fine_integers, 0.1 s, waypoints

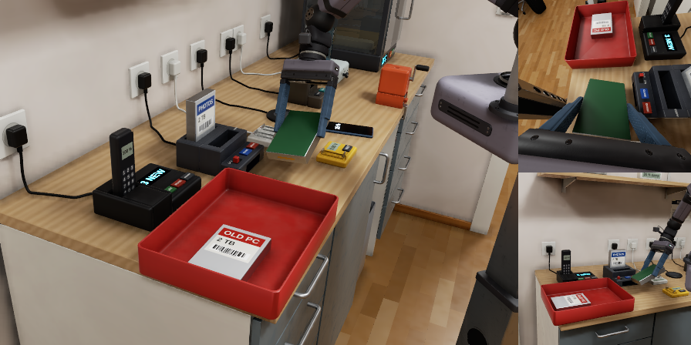R 353 343 109, -42 30 -85, 77 62 -16, 102. Camera -683 869 589, 82 -34 -46, -35 -93 6
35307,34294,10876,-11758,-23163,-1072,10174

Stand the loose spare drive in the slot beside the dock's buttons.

35376,34499,11673,-12309,-23701,-540,8766
